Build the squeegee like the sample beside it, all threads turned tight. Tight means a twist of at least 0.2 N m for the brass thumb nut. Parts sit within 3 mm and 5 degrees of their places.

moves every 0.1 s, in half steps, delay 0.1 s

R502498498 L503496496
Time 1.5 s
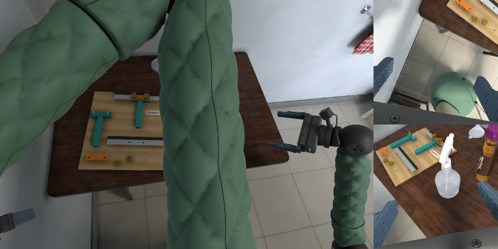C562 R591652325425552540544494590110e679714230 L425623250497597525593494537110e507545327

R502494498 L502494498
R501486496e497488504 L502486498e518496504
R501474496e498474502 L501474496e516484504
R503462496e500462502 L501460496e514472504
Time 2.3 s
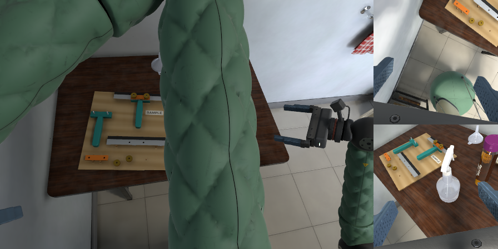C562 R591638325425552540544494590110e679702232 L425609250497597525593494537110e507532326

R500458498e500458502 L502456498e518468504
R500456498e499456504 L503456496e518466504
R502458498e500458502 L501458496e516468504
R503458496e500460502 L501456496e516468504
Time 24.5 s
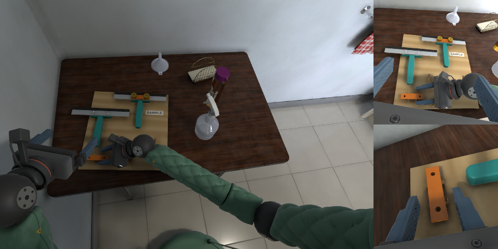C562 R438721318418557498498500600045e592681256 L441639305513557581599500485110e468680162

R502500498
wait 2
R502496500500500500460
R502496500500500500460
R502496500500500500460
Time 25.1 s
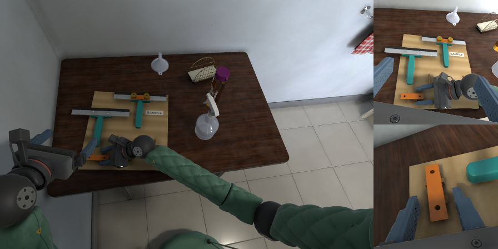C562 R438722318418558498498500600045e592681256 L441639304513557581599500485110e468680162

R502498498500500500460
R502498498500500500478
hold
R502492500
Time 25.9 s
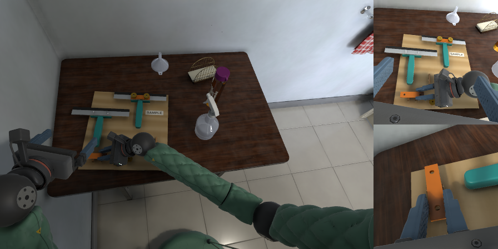C562 R437715321418558498498500600022e590680259 L441639304513557581599500485110e468680162

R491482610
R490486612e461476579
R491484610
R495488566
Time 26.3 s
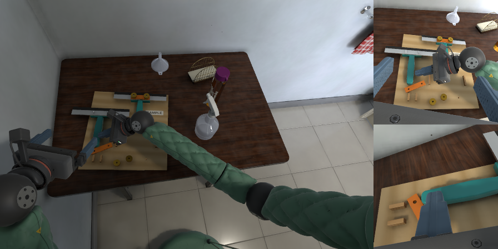C562 R435711344418558498498500600000e583676275 L441639305513557581599500485110e468680162

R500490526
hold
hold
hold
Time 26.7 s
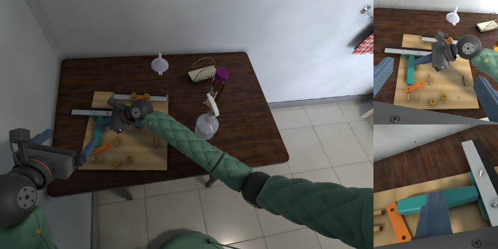C562 R434710350418558498498500600000e582675278 L441639304513557581599500485110e468680162

hold
R507502477500484500523 L502498500
R515504452500468500540
R522508430500454502540
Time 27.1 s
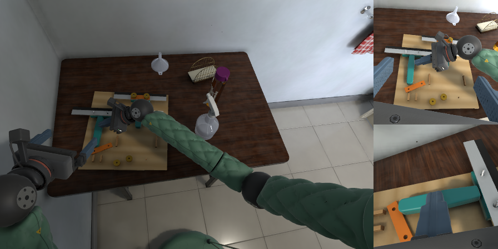C562 R435711347419558492490500600000e585674280 L441639304513557581599500485110e468680162

R525508423500448502539e510488532
R521508434500456500500
R514504456500470500500
R507500479
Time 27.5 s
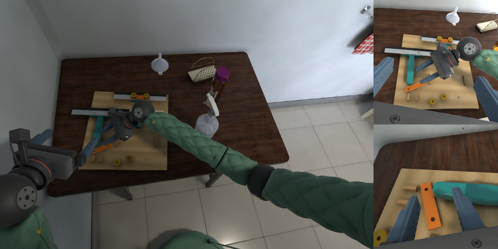C562 R439713333425558467460500592045e587672285 L441639304513557581599500485110e468680162

R503498492498494500500
hold
R502496498500500500500
hold
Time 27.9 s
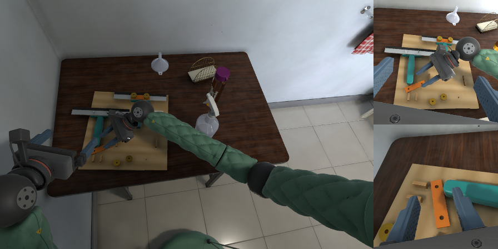C562 R439713332427557464456500590045e587672286 L441639304513557581599500485110e468680162

hold
R502516498
R502534498
R500542498
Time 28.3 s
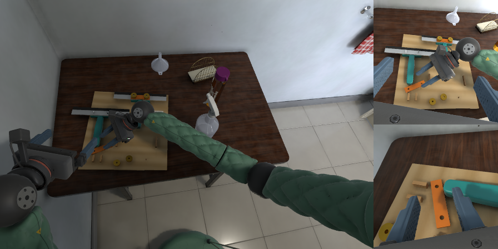C562 R440716332427557464456500590045e587672285 L441639304513557581599500485110e468680162

R500540498
R502528498
R504518499
R504508501
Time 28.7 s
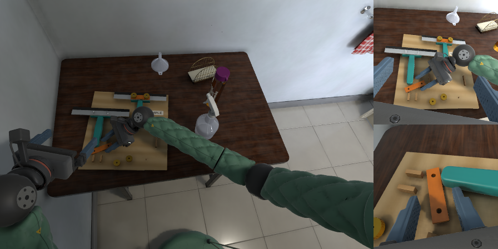C562 R439724331426557464456500590045e586672284 L441639304513557581599500485110e468680162

Re486500498
hold
hold
R500498498500500500460
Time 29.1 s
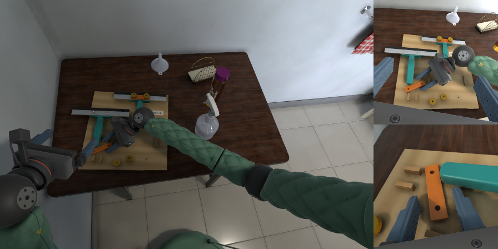C562 R440724332426557464456500590045e585673284 L441639304513557581599500485110e468680162

R500498498500500500460
R500498498500500500460
R502498498500500500476
R502494498
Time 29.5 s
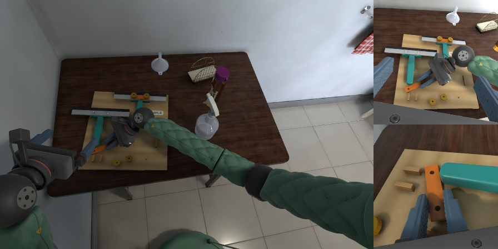C562 R439724332426557464456500590021e585673284 L441639304513557581599500485110e468680162

R502470498
R499446508500504500500
R489446547500520500500
R482456588500538500500e477496507
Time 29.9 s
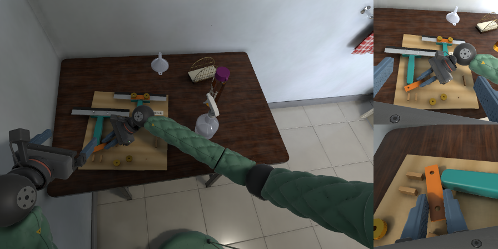C562 R439718333425557466459500591021e586672285 L441639304513557581599500485110e468680162

R477464606500548500500e467498501
R480468602500548500500e464496501
R485474581502538500500e467494501
R490482553502526500500e474496500
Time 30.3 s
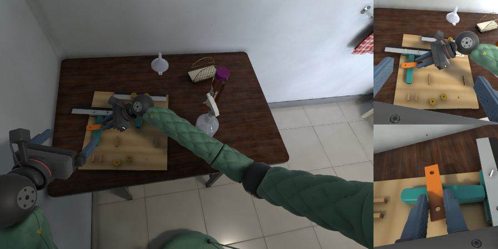C562 R434711355419557491490501599021e581672285 L441639305513557581599500485110e468680162

R496490526
hold
hold
hold
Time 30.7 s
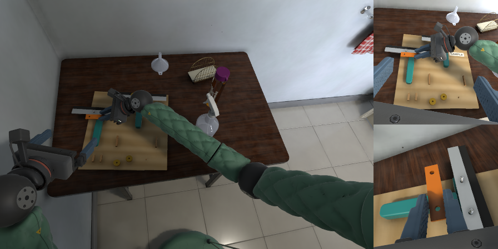C562 R433710360418558498498500600021e579672285 L441639304513557581599500485110e468680162

hold
R501500520500502500500
R502504543500504500500
R503508551500504500500
R502512547500504500500
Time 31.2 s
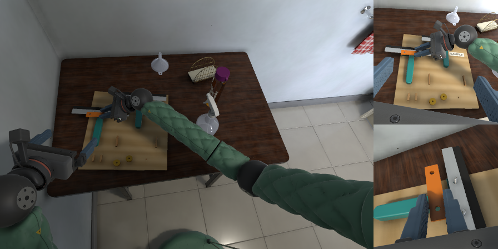C562 R433710366418558499499500600021e577670289 L441639304513557581599500485110e468680162

R501514533
R502514512
R504510501
hold
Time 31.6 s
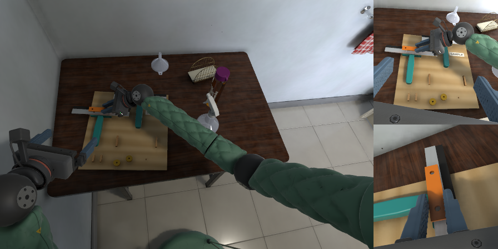C562 R433714371418558501501500600021e575668291 L441639305513557581599500485110e468680162

hold
hold
R500508500
R500518500500502502500
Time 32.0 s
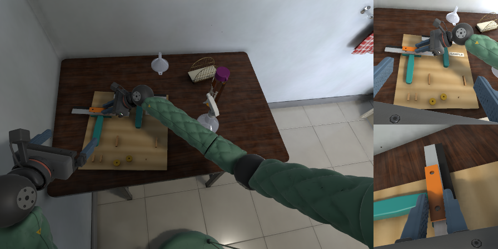C562 R433715371418558501501500600021e575668291 L441639304513557581599500485110e468680162

R502520498
R502516498
hold
R502500498
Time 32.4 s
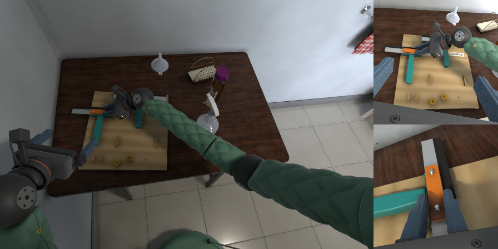C562 R433719371418557501502500600021e574669290 L441639304513557581599500485110e468680162

hold
hold
R502498500500500500511
Re486496502
hold
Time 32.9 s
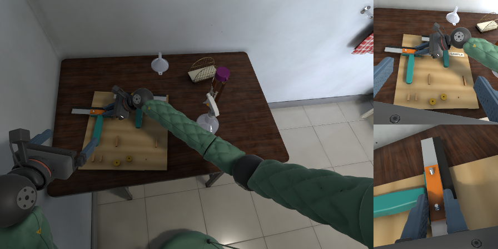C562 R433719372418557501502500600032e574669290 L441639304513557581599500485110e468680162

hold
R502492498
R501468496500498498500
R496448487501492496500
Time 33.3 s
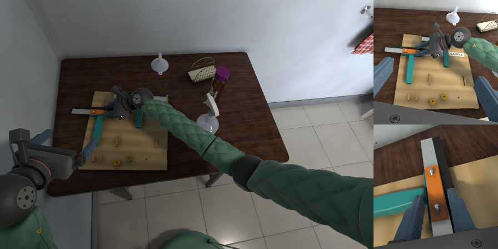C562 R433717371418558501501500600032e574669290 L441639304513557581599500485110e468680162

R478452456502472488500
R460470424503450478503e455466550
R455482407506438473500e438458554
R460488397510432471504e434454555
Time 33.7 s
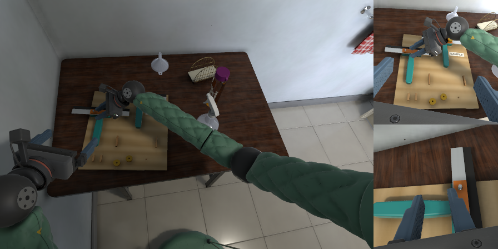C562 R426711358430568479471499596035e569663299 L441639304513557581599500485110e468680162

R476490400514430472500e438454552
R491486404516430472500e441454544
R505486410520430475500e448458537
R516486415521430477503e457462532
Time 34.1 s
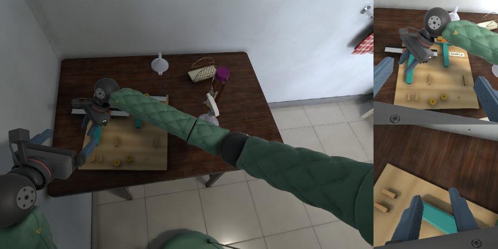C562 R422709337461584461428499569036e560655307 L441639304513557581599500485110e468680162

R527488425525432481500e470470528
R536490432526432486500
R547494440528432488500
R556500447530432490500
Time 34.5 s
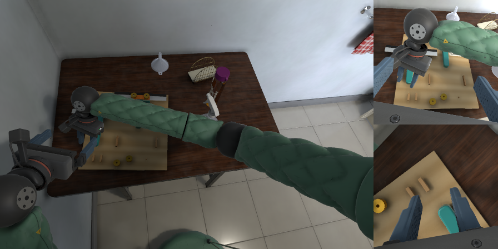C562 R429708323490594467404499527039e559651313 L441639304513557581599500485110e468680162

R565504455531430496500e526486528
R572510464530432500500e542492528
R581516471530432504500e558490532
R581518481527436506500e566488534
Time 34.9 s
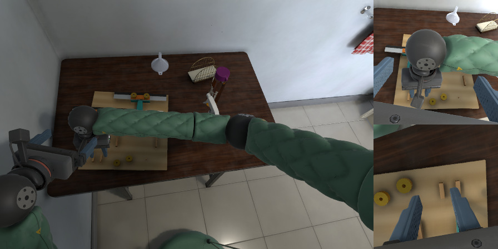C562 R444710315502599488403499477039e569649320 L441639304513557581599500485110e468680162

R566516491522450505500e557490526
R543512494514470504500
R523506497506484503500
hold
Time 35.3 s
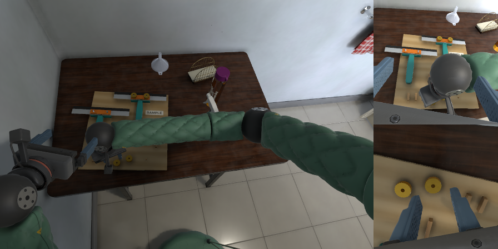C562 R454713314500600500412500452039e579647324 L441639304513557581599500485110e468680162

hold
hold
R502516500
R502536500
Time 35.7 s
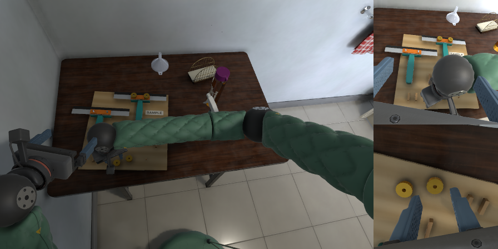C562 R454715314500600500412500452039e579647324 L441639304513557581599500485110e468680162

R502546498
R502544498
R504534501
R502522498
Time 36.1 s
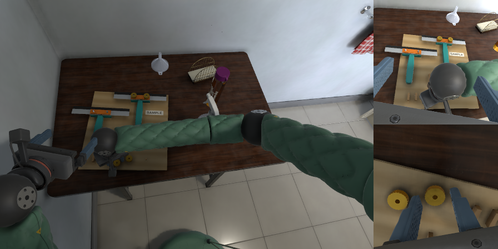C562 R454724314500600500412500452039e578649322 L441639304513557581599500485110e468680162

R502510498
hold
hold
hold
R502496500500502500461
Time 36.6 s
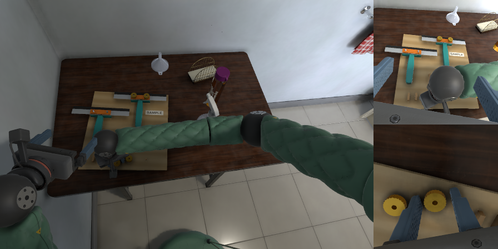C562 R454726314500600500412500452039e578649322 L441639304513557581599500485110e468680162

hold
R502496498500500500500
R502498498
R503484505500498500500e498500500
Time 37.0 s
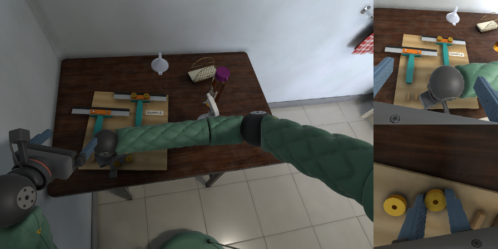C562 R454726314500600500412500452026e578649322 L441639304513557581599500485110e468680162

R506460515
R513452540500494500500 L501510506500500500494
R522464574500488500500 L497532518500498500500
R523474598500482500500 L494556531500496502483
